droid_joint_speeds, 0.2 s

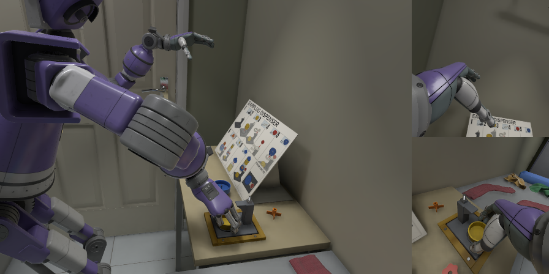R joints 107 66 -126 122 -154 83 -15, 431 -352 35, 36 6 -93, 18 -98 0, 61, tips 15 9 125, 23 85 125, 6 84 125, -10 41 60. L joints 65 37 -6 116 64 -55 47, 563 139 452, 37 -83 -41, -85 -11 -52, 96, tips 15 12 123, 21 -106 124, 4 -106 125, -13 -107 122. Torso joints 448. Base. Camera 102 -815 532, 43 81 -40, 89 -45 6

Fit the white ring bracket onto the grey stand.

[0.01, 0.01, 0.01, 0.01, 0.01, 0.01, -0.01, 0.34, 0.000, 0.000, 0.000, 0.000, 0.000, 0.000, 0.000, 0.000, 0.000, 0.000, -0.001, 0.007, 0.00, 0.00, 0.00, 0.00, 0.00, 0.00, 0.00, 0.00, 0.000, 0.000, 0.000, 0.000, 0.000, 0.000, 0.000, 0.000, 0.000, 0.000, 0.000, 0.000, 0.000, 0.000, 0.000, 0.00]
